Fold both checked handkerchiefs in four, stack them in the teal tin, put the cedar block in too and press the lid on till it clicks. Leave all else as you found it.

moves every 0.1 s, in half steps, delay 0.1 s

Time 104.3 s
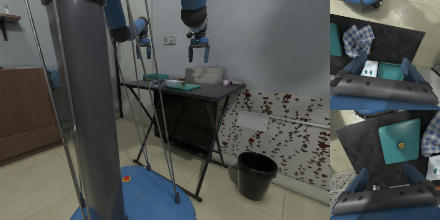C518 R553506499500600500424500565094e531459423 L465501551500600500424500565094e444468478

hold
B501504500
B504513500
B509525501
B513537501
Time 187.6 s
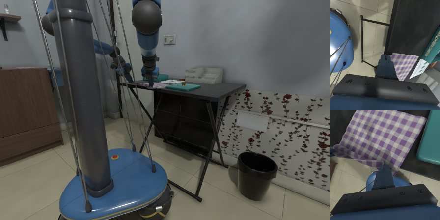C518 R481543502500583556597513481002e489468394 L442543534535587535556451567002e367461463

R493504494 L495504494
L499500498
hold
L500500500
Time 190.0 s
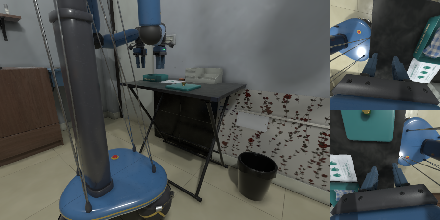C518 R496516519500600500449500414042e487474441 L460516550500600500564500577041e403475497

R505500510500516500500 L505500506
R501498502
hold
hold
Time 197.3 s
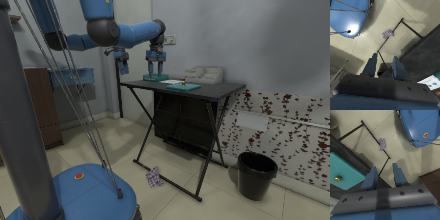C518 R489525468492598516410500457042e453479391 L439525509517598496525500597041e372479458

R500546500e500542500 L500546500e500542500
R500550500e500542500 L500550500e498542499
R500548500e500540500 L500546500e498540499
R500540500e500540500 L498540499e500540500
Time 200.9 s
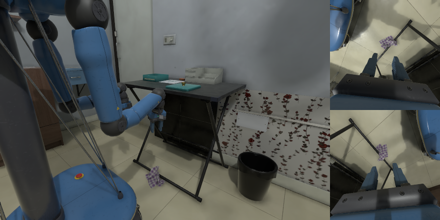C518 R490605468492598516410500457042e453561391 L439605509517599496525500597041e372561458

R500504500 L500504500
R500502500
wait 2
R500502500 L500504500
R500508500e500508500 L500508500e500508500
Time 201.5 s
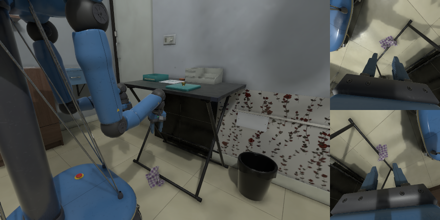C518 R489606468492598516410500457042e453561391 L439606509517598496525500597041e372562458

R500516500e500516500 L500514500e500516500
R501522498e500524500 L500520500e500524500
R501528498e500530500 L500528500e500530500
R498534499e500536500 L500534500e500536500
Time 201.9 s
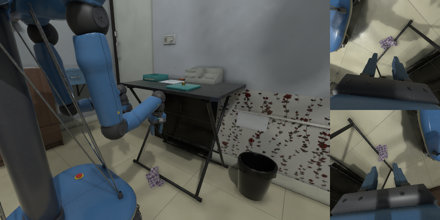C518 R490610468492598516410500457042e453566391 L439610509517598496525500597041e372566458

R500540500e500540500 L500542500e500540500
R500546500e500542500 L500548500e498542499
R500554500e499542498 L500552500e498542499
R500548500e498540499 L500546500e498540499
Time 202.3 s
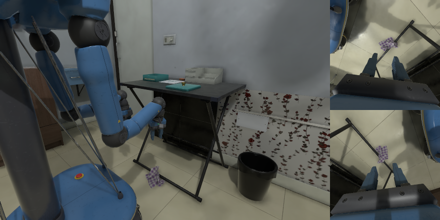C518 R489620468492598516410500457042e453576391 L439620509517598496525500597041e372576458

R500538500e500540500 L498538499e500540500
R500540500e500540500 L500540500e500540500
R500538500e500540500 L500540500e500540500
R500538500e500540500 L500538500e500540500
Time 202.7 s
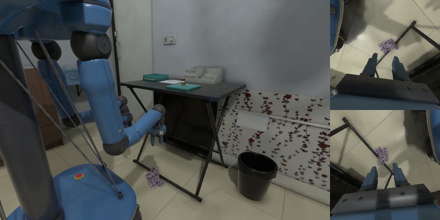C518 R489630468492598516410500457042e453585391 L439630509517598496525500597041e372585458

R500540500e500540500 L500540500e500540500
R500540500e500540500 L500540500e500540500
R500540500e500540500 L500540500e500540500
R500540500e500540500 L500538500e500540500
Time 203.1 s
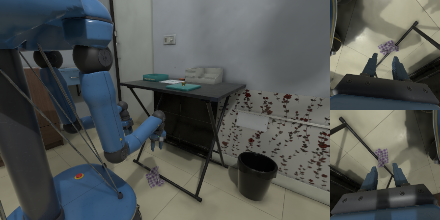C518 R489638468492598516410500457042e453591391 L439637509517598496525500597041e372591458

R500538500e500540500 L500538500e500540500
R500540500e500540500 L500540500e500540500
R500540500e500540500 L500540500e500540500
R500538500e500540500 L500538500e500540500
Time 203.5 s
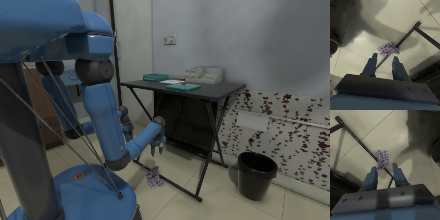C518 R490647468492598516410500457042e453600391 L439646509517598496525500597041e372600458

R500536500e500540500 L500538500e500540500
R500540500e500540500 L500540500e500540500
R500540500e500540500 L500540500e500540500
R500538500e500540500 L500538500e500540500
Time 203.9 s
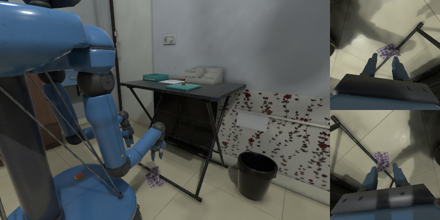C518 R490657468492598516410500457042e453611391 L439656509517598496525500597041e372611458

R500540500e500540500 L500540500e500540500
R500542500e500540500 L500542500e500540500
R500538500e500540500 L500538500e500540500
R500536500e500540500 L500536500e500540500
